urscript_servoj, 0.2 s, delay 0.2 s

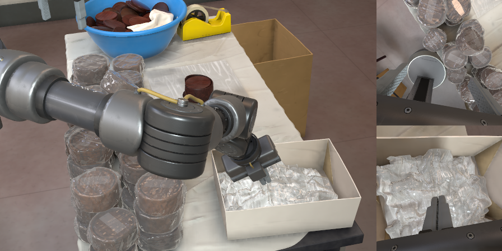R joints 107 91 -131 105 -39 -19 -126, 442 -620 818, 49 -12 -86, 57 -71 43, 1. L joints 144 -14 -130 94 -29 48 -154, 454 -57 1079, 0 0 -100, 0 -100 0, 110. Torso joints 686. Camera -423 -1016 1617, 68 47 -57, 54 -84 -4
servoj([1.8700, 1.5904, -2.2787, 1.8411, -0.6768, -0.3326, -2.2018]) # right
rq_move(253) # right
servoj([2.5135, -0.2439, -2.2679, 1.6479, -0.5068, 0.8368, -2.6814]) # left
rq_move(0) # left
set_torso([0.686])

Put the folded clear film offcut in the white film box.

servoj([1.8692, 1.5898, -2.2794, 1.8395, -0.6751, -0.3313, -2.2024]) # right
rq_move(218) # right
